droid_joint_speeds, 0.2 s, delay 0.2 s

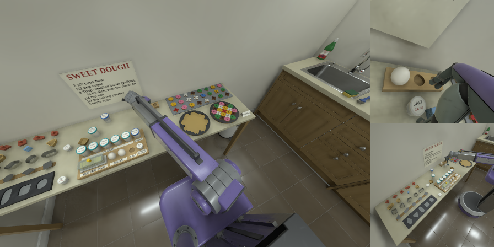R joints -14 86 194 -32 -66 63, 795 106 87, 0 0 -100, 76 -65 0, 68, tips 15 6 122, 24 89 123, 6 89 123, -8 31 78, -18 32 70. Torso joints 700. Base. Camera 23 138 811, 53 -27 -80, -45 -89 0

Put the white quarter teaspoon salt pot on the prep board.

[0.00, 0.00, 0.000, 0.00, 0.00, 0.00, 0.27, 0.000, 0.000, 0.000, 0.000, 0.000, 0.000, 0.000, 0.000, 0.000, 0.000, 0.000, 0.000, 0.000, 0.000, 0.000, 0.000, 0.000, 0.000, 0.00]
